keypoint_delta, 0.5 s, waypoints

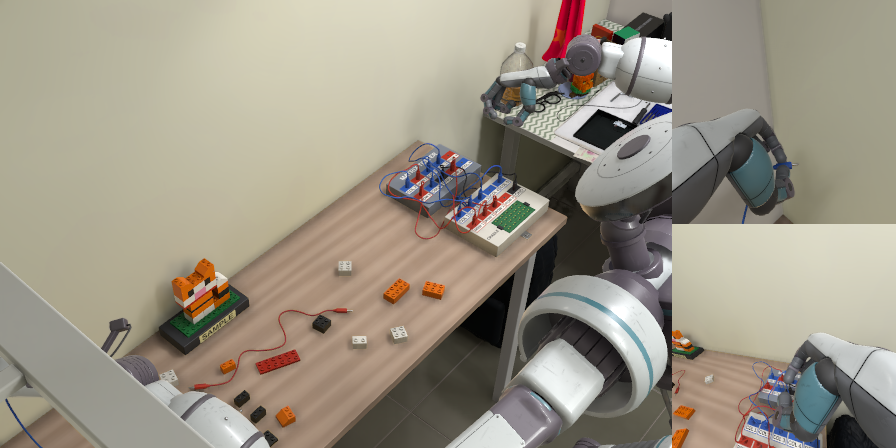R 385 1288 1744, -38 82 -43, -75 0 66, 7, tips 25 39 133, 26 77 135, 9 54 93. L -562 1160 876, -62 70 37, 79 55 27, 0, tips 25 -44 133, 28 -69 136, 9 -56 78. Camera 1560, -1 68 73, 100 1 0

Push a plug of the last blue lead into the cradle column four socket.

R499500500504500497498500503t500499500i500500500m500500500 L527393515501500505496491510t501496498i501504498m500500500
